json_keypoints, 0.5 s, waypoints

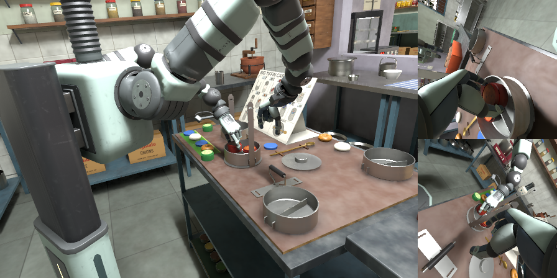R 407 -307 977, 1 1 -100, 37 93 1, 38, tips 12 4 104, 13 73 105, 6 36 62, -8 34 55. L 472 -132 862, 21 -9 -97, 42 91 1, 32, tips 13 -8 105, 13 -68 105, 5 -38 53, -8 -36 47. Base. Camera -303 -647 1268, 72 59 -37, 60 -79 -9
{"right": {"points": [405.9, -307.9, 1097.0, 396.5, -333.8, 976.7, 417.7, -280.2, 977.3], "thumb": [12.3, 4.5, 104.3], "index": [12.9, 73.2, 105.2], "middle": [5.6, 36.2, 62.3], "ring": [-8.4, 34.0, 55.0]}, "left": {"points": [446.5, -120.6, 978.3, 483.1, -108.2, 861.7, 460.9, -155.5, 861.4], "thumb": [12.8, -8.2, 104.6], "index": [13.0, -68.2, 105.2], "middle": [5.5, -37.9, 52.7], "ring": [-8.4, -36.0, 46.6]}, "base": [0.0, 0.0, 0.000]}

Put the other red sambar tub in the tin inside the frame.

{"right": {"points": [406.3, -307.3, 1097.0, 396.8, -333.8, 976.9, 418.2, -280.1, 977.2], "thumb": [12.3, 4.6, 104.3], "index": [12.0, 74.0, 105.2], "middle": [5.6, 36.2, 62.4], "ring": [-8.4, 34.0, 54.6]}, "left": {"points": [444.0, -121.8, 942.6, 478.7, -115.2, 826.4, 462.8, -149.1, 825.8], "thumb": [13.8, -25.9, 102.8], "index": [14.7, -50.5, 102.2], "middle": [5.5, -37.9, 52.6], "ring": [-8.4, -35.1, 47.3]}, "base": [0.2, -0.3, 0.000]}
